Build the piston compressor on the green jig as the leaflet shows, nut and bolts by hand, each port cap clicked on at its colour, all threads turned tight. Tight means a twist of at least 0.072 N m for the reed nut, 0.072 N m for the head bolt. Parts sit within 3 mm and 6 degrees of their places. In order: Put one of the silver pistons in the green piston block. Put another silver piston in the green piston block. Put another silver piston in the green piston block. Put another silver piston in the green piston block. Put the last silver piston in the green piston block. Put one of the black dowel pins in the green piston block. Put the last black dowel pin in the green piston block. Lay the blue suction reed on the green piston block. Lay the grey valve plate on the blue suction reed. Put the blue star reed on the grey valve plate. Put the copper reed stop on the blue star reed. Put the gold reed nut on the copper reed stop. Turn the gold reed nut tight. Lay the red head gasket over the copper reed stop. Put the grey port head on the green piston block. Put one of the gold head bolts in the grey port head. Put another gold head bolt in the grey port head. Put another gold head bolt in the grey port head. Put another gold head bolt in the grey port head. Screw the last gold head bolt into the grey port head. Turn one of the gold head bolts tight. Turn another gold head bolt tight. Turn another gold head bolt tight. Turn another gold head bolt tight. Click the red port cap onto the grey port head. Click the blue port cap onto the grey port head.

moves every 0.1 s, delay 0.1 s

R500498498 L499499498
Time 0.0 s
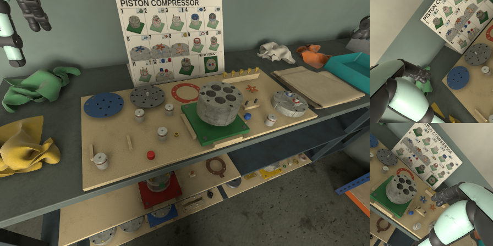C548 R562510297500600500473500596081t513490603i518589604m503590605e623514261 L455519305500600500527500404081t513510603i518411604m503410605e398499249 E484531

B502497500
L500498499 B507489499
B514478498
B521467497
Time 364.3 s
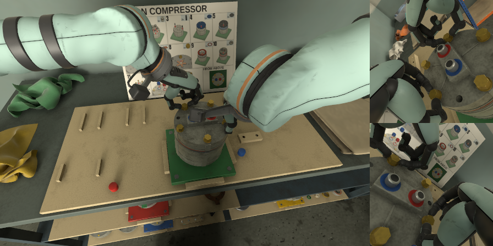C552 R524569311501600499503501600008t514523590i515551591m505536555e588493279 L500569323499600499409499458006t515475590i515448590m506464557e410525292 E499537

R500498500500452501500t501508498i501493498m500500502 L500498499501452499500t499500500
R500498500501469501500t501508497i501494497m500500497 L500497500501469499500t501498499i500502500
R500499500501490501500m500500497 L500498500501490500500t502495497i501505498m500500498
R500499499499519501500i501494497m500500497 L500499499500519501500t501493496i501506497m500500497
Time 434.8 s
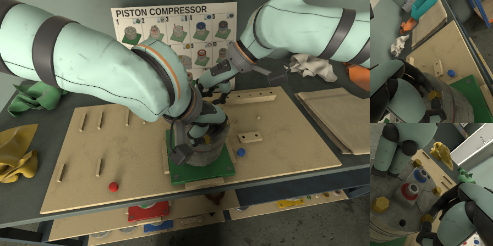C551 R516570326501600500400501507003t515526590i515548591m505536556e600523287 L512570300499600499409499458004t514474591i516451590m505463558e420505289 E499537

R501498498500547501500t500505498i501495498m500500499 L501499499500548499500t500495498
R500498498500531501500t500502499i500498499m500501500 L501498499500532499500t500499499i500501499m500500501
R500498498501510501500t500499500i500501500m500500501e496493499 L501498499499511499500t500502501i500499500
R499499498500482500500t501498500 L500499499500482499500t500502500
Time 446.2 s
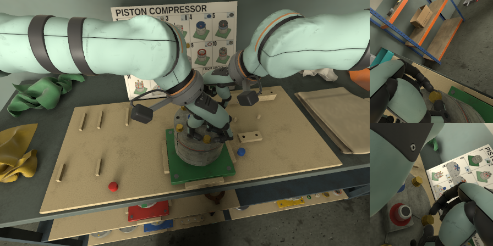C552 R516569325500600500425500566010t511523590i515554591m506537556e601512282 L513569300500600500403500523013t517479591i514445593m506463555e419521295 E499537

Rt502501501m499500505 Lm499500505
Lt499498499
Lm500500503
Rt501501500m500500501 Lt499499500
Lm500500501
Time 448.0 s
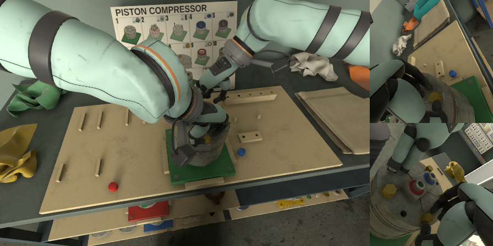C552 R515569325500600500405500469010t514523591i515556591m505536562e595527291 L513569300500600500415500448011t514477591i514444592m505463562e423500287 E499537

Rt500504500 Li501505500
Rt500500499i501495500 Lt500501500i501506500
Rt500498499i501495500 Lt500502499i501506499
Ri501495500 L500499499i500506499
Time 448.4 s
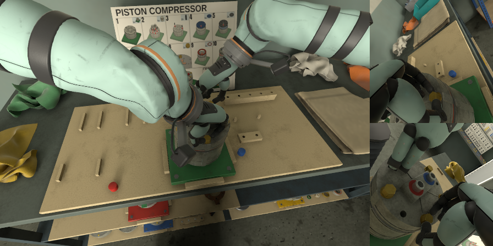C552 R515569325499600500405499469006t514525591i515550592m505536562e595527291 L512569300500600500415500448006t514476591i515451592m505463562e423500287 E499537

R500498498i500495500 Li500505499
R500498498t500504499i500497498 Lt501495498i501504498
Rt501511496i502491494m500500498 Lt501488495i502509493m500500498
Rt502517492i504485489m500500497 Lt502482492i504515489m500500497
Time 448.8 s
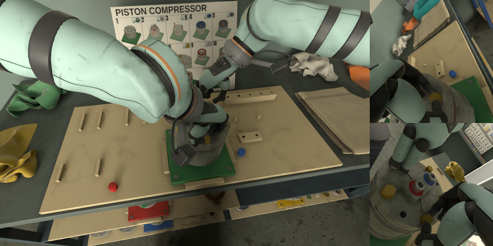C552 R515569325499600500405500469005t514524590i515548592m505536562e595527291 L513569300500600500415500448006t514476590i515454592m505463562e423500287 E499537

Rt502517491i503484488 Lt502482491i503516488
Rt502518491i503482488m500500497 Lt502481490i503518487m500500497
Rt503518490
Ri504482487m500500497 Lm500500497
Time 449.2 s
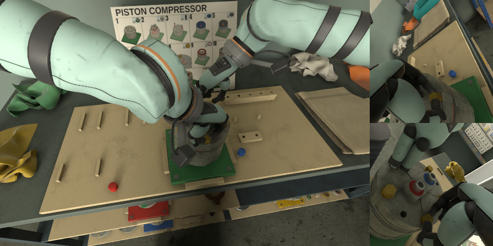C552 R515569325500600500405500469003t514527590i516548592m505537559e595527291 L512569300500600500415500448004t514474590i516453592m505463559e423500287 E499537

hold
hold
R500499499500503500500m500500498 L500499499500502500500m500500498
R500499500500513500500 L500499499500513501500
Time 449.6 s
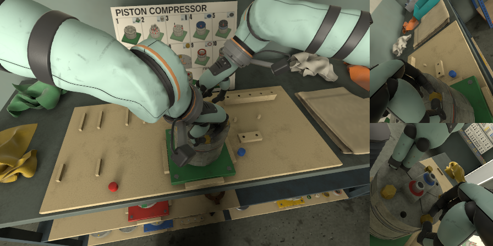C552 R515569325499600500405499469003t514527590i515547592m505537556e595527291 L512569300500600500414500448004t514474591i516453592m505463556e423500287 E499537

R500499500500523499500 L500500499500523501500
R501499499500527500500m500501498 L501500498500526500500m500499498
R501499499500526500500 L501500498500526499500
R501499499500525500500 L501500498500525499500
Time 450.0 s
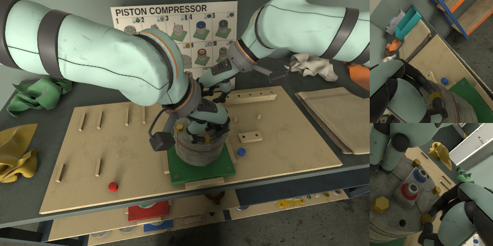C552 R515569325500600500400500503003t513527590i515548592m505537554e599524288 L513569300500600500402500479004t517474591i515453593m505463554e420506289 E499537

R501499499501524500500e504484492 L501500498500525500500
R501499498501523500500 L501500497500524500500
R500499497500520500500 L500500497500521500500
R500499497500512500500 L500500498500512500500
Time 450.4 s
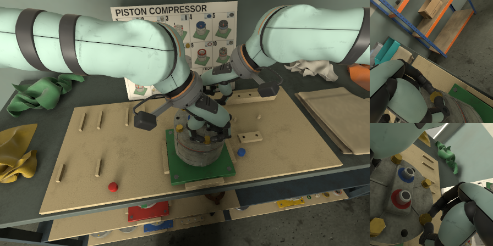C552 R516569326500600500407500538002t511527590i515547592m505538553e602517283 L513569300500600500401500514005t520474591i515453593m505462553e419516293 E499537

Rt505513494i503487492 Lt498487493i503514490
Rt502504498i501496498 Lt499496499i501504498
Rt500499500i500501500 Lt500501500i500499500
Rt500498500i500502500 Lt499502500i499498500
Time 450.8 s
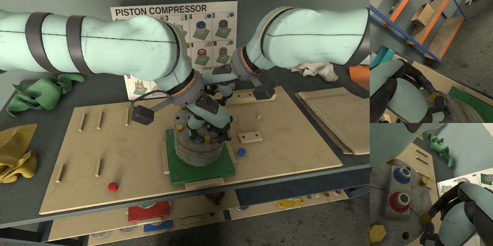C552 R516569326500600500410500544002t511527590i515547592m505538553e602515283 L513569299500600500402500521005t521475591i516453593m505462553e419519294 E499537

Rt501497500i500502500 Lt499503500i499497500
Rt501497500i500502500 Lt499503500i499497500
Rt501494500i499508499m500500502 Lt498506500i499492499m500501502
Rt502495500i499508499m500499505 Lt496503500m500501505
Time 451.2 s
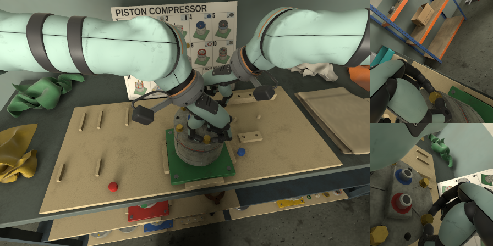C552 R516569325500600500410500544009t511523590i515552592m505538553e602515283 L513569300500600500402500521011t519479591i515448592m505462553e419519295 E499537

Rt502498500i499505499m500500505 Lt496500500
Rt502502501i500501500m500500505 Lt497497500i500499500m500500505
Ri500499500m500500505 Lm500500505
Rt501502500
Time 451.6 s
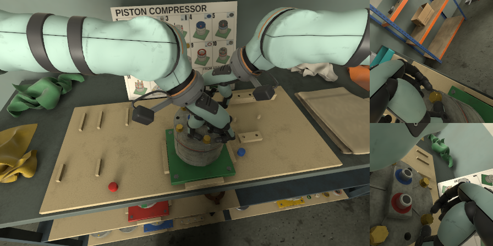C552 R516569325500600500410500544013t513522590i514557591m505537559e602515283 L513569300500600500402500521013t516479591i514444592m505463559e419519295 E499537

Lt499499500
Lm500500501
hold
R499498499500495500500 L498497499
R499499499500477500500 L494489500501498500500
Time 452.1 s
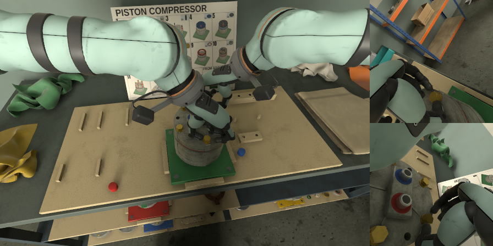C552 R516569325500600500410500543011t514523590i514556591m505537562e602515283 L513569300500600500402500521011t515477591i514444592m505463562e419519295 E499537

R499499499500459499500 L486482501500495500500
R498499498500452500500 L471483502500489500500e472487484
R497499498500455501500t500502500i500497500 L457486504500484500500e460485475
R497498498500473500500t501504500i501495500 L452487504500482500500
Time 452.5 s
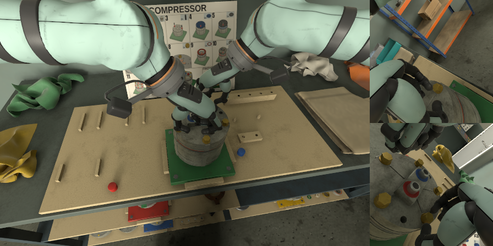C552 R515569325500600500401500484011t514523590i514556591m505537562e598524288 L503563301500600500400500509011t515477591i514444592m505463562e412515290 E499537

R498498498 L451487503500481500500
Rt500503500i500495500 L452487503500481501500
R501499498500500500500t500498500i500495500 L453487504499481501500
Ri501495500 L454488505499481501500
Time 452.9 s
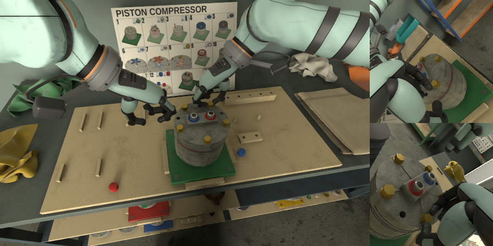C552 R515570325500600500405500469006t514525591i515550592m505537562e595527291 L482558303500600501402501480011t514477591i514444592m505463562e393511276 E499537

Ri501495500 L456489505500483501500
Rt501505498i501496497 L464491503500486501500
R501499499500503500500t501513495i502491493m500500498 L475493502499490501500
R502499500500513500500t502519491i503486489m500500497 L489496501
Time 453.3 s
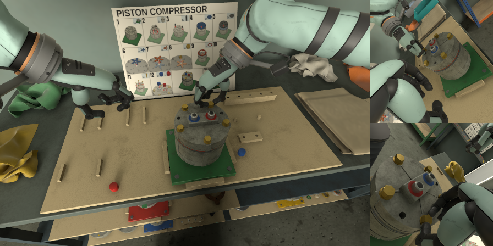C551 R515570325500600500404500471004t515525590i517547591m505537562e596527291 L464554306500600500410500456011t514477591i514444592m505463562e380511258 E499537

R502498500500523500500t502518490i502485489 L498498499500499501500
R501498499500526500500t502519490i501483489m500500497
R501498499500526500500i503483488
R501499500500525500500m500500497e508484490
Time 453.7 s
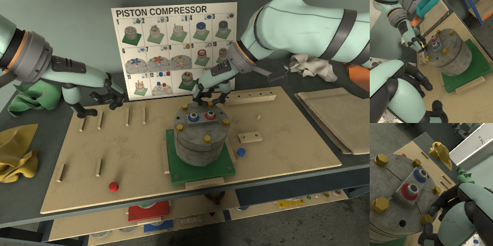C551 R515570326500600500400500503003t512526591i516547592m505537558e599524288 L463554306500600500411500455011t514477591i514444592m505463562e380511258 E499537

R501499500500524500500t506519489
R501499499500523500500
R501499498500521500500m500500498
R500499497500512500500
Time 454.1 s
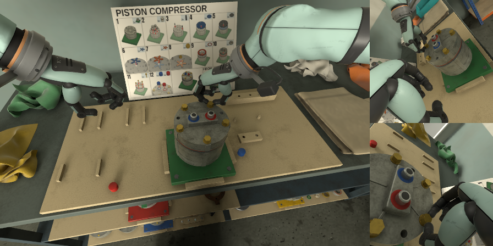C552 R516570326500600500409500541001t512527590i516546591m505537556e602515283 L463554305500600500411500455011t514477591i514444592m505463562e380511257 E499537

Rt505513493i503488492
R499498495501500500500t502503498i501497498m500500501
Rt500499500i500501500
R499498495500500500500t501498500i500502500 L500498498
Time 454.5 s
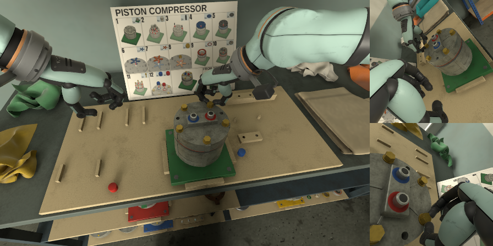C552 R516569326500600500410500544001t511527590i516546591m505537555e602514282 L463554305500600500411500455011t514477591i514444592m505463562e380511257 E499537

Rt501497500i500502500
Rt501497500i500502500
Rt501494501i499507500m500500502
Rt502494501i499508499m500500504
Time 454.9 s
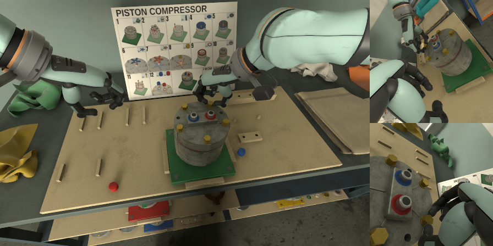C552 R516569326500600500410500544007t511524590i515550592m505537556e602514283 L463554306500600500411500455011t514477591i514444592m505463562e380511258 E499537

Rt502497500m500500505
Rt502502500i499502500m500500504
Rt502504499
Ri500499500
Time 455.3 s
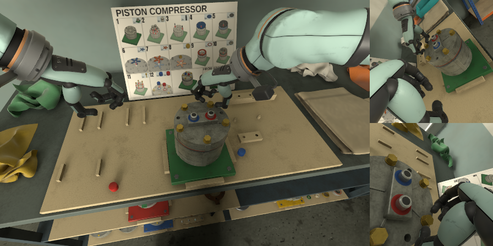C552 R516569326500600500410500544013t514521591i514557592m505537561e602514283 L463554306500600500411500455011t514477591i514444592m505463562e380511258 E499537

Ri500499500m500500501
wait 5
R501499499 L501498499
hold
hold
hold
R501497498t500499500i500501500 L500501498i500499500
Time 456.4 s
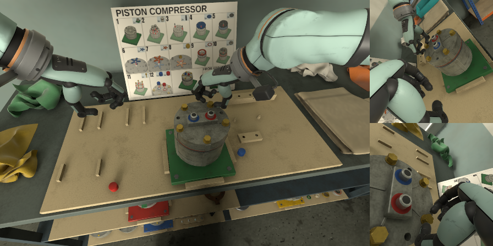C552 R516570326500600500410500544010t515523590i514556592m505537562e602515283 L463554306500600500411500455011t514477591i514444592m505463562e380511258 E499537

R504489497500501500500t499493500i499507500 L498512493500502500500t499506501i499494500
R509480495500504500500 L496525488500505500500t499507501i499493500e495507496
R521479488500509500500 L494537484500508500500t499506500e493510495
R534485482500513500500 L493545481500509500500t500503499
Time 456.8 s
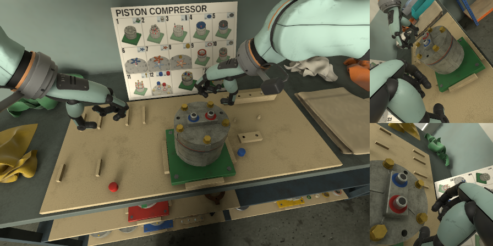C552 R519564324500600500412500548019t514517590i514562592m505537562e604513280 L462562302500600500408500460019t514483592i514438592m505463562e379513257 E499537

R539497481500516500500 L493548480500510500500t500501499
R537510482500517500500 L493548480500510500500
R527527487499517499500 L493549480500510500500
R515540492499516499500 L493546481500510500500
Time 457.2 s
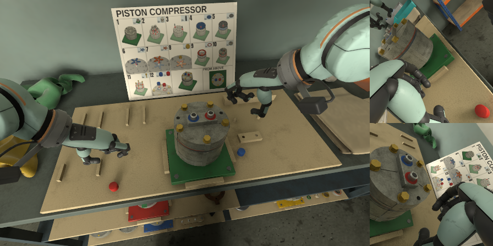C551 R535566317499600501427499568021t514516590i513563592m505537562e616511267 L458584294500600500403500474022t514484591i513437592m505463562e375520255 E499537

R510545495500516500500 L494538485500508500500
R509545495500516500500 L495526489500505500500
R509543494500515500500 L498513493
R509540493500514500500e499517511
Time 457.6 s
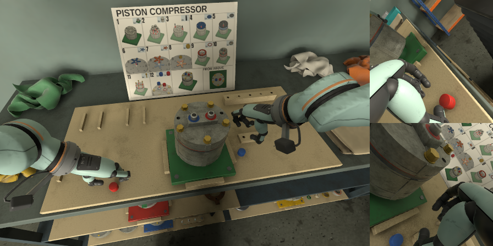C552 R540589314500600500448500585021t514516590i513563592m505537562e618520268 L456600288500600500401500484022t514484591i513437592m505463562e374527256 E499537

R508532495500511500500
R505523497501508500500 L500498499
R502511498
R501502498500501499500
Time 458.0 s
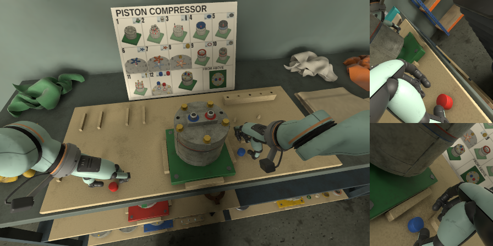C552 R542600313499600500459500591021t514516590i513563592m505537562e618525271 L456600288500600500401500484022t514484591i513437592m505463562e373527255 E499537

hold
hold
R500505500 L501505500500501500500e502501506
R500511501 L501512500e504504510
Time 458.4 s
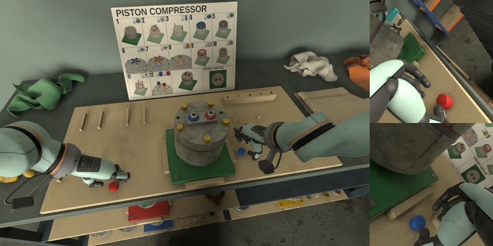C552 R543600313500600500459500591021t514516590i513563592m505537562e618525271 L456600288500600500401500484022t514484591i513437592m505463562e374527256 E499537

R500512501 L501513500
R500510499 L500510499
R500505498 L500505499
hold
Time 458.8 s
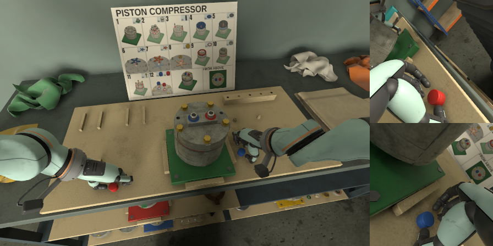C552 R543606313500600500459500591021t514516590i513563592m505537562e617529273 L456606288500600500401500485022t514484591i513437592m505463562e374529258 E499537

R500499499
Rt500503500i500497500 Lt500497500i500503500
Rt501505500i501495500 Lt501495500i501505500
Ri501495500 Li501505500
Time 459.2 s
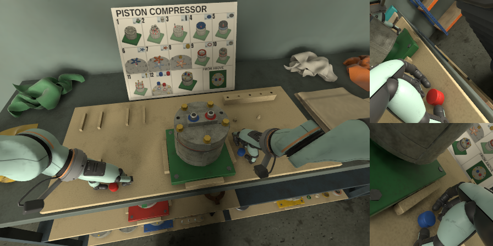C552 R543606313500600500459500591019t514518590i514561592m505537562e617529273 L456606289500600500401500485020t514483591i514438592m505463562e374530259 E499537

Ri500495500 Li501505500
Ri500495500 Lt500498500i500505500
Rt500501500i501495500 Li501505500
Rt500502500i501495500 Lt500498500i501505500
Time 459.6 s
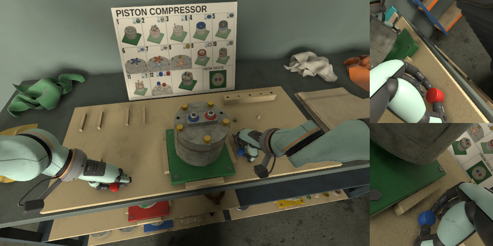C552 R543606313500600500459500591012t515521590i514555592m505537562e617529273 L456606289500600500401500485012t514479591i514445592m505463562e374530259 E499537

Rt500503500i501495500 Lt500497500i500505500
Rt499500500i500499500 Lt500500499i500501499
Rt500505498i501495497m500500499 Lt501495498i501506497m500500499
Rt501511495i502490493m500500497 Lt501489495i502511493m500500497
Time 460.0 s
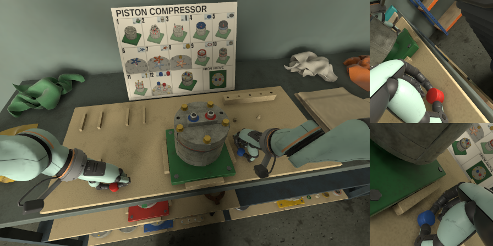C552 R543606313500600500459500591010t514522591i515552592m505537562e617529273 L456606289500600500401500485010t514478591i515447592m505463562e374530259 E499537

Rt502515493i503486491 Lt502485494i503514492
Ri502487492m500500497 Lt501486494m500500497
Rt501515493i503485492m500500497 Lt501489496i502511495m500500497
Lt500493497i501507497
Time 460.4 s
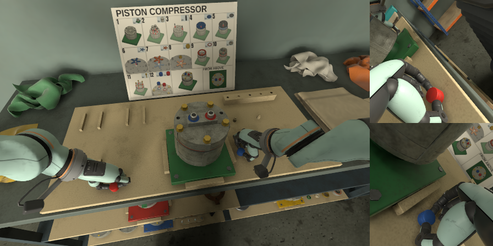C552 R543606313500600500459500591008t515524590i515552591m505537559e617529273 L456606289500600500401500485008t515476591i515448591m505463559e374530259 E499537

Rm500500497 Lm500500497
hold
Lm500500498
Rm500500498 Lm500500498
hold
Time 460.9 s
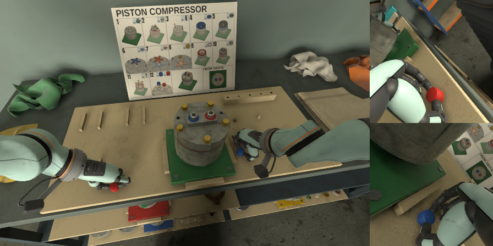C552 R543606313500600500459500591008t515524590i516552592m505537555e617529273 L456606289500600500401500485008t514476591i515448592m505463555e374530259 E499537

hold
R498485499500501500500m500501499 Lm500499499
R496470499500502500500
R493459499500504500500
R490452499500505500500
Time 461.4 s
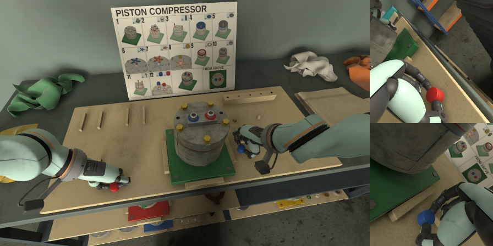C552 R541598313500600500461500592008t514524590i516552592m505538553e616523272 L456606289500600500401500485009t514476591i515448592m505462553e374530258 E499537

R487449499500505500500e489470499
R486448499500505500500
R485448499500506500500
R483450498500506500500
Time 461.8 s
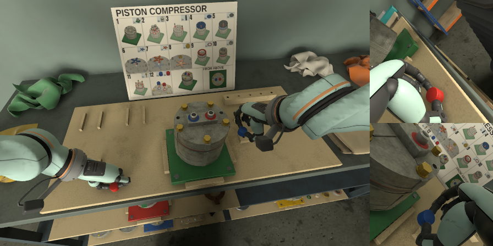C552 R537578313500600500468500595008t514524590i516552592m505538553e613513271 L456606289500600500401500485009t514476590i515448592m505462553e374530258 E499537

R473458498500506500500
R462469498500507500500
R455482499500506500500
R453493499500505500500
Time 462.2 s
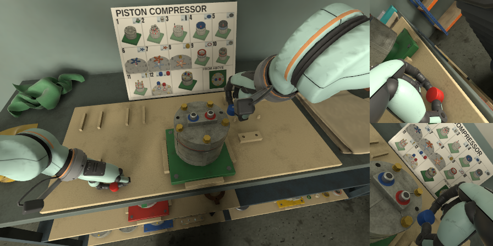C552 R524560313500600500478500598008t514524590i516552592m505538553e602501275 L456606289500600500401500485009t514476590i515448592m505462553e374530259 E499537

R460499498500504500500t503515493
R472500498501503500500e466490510
R486500498
hold
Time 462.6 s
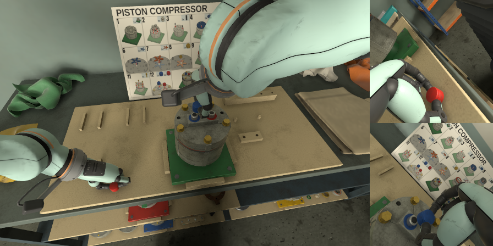C552 R507559313501600500484500599008t515524591i516552592m505538553e583494282 L456606288500600500401500485009t514476590i515448592m505462553e375529258 E499537

R502499499500500501500
hold
hold
hold
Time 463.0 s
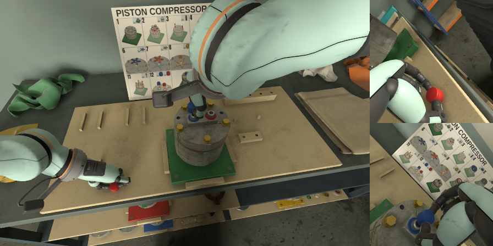C552 R506559313500600500485500599008t515524591i516552592m505538553e582494283 L456606289500600500401500485009t514476590i515448592m505462553e375530258 E499537

hold
R503503498
R504506498
R503505499500500499500
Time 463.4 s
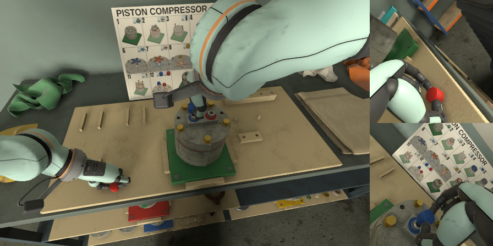C552 R507560313500600500485500599008t515524591i516552592m505538553e582494283 L456606289500600500401500485009t514476590i515448592m505462553e375530258 E499537

R502503499
R501502498
R501503498
R501504499
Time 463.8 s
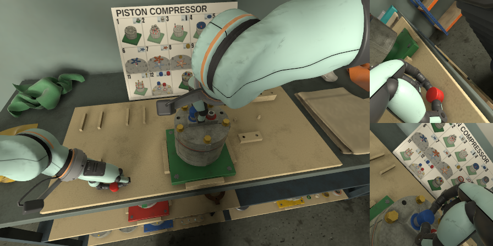C552 R507562312501600500485500599008t515524591i516552592m505538553e582495283 L456606289500600500401500485009t514476590i515448592m505462553e375530258 E499537

R501504499
hold
hold
hold
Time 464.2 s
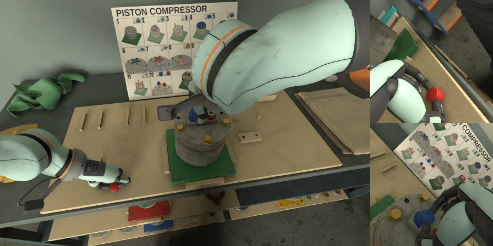C552 R507564312501600500485500599008t515524591i516552592m505538553e581496284 L456606289500600500401500485009t514476590i515448592m505462553e375530258 E499537

R501501499
R501504499
R500505499
R500506499
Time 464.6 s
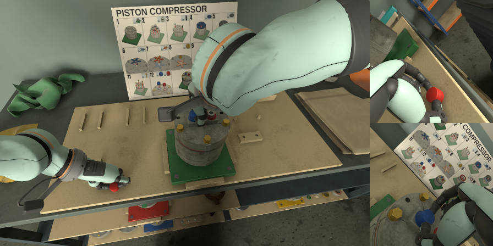C552 R507565313501600500485500599008t515524591i516552592m505538553e581496285 L456606289500600500401500485009t514476590i515448592m505462553e375530259 E499537

hold
R501504499 Lt500494498i502509496
R501500499
R501496499
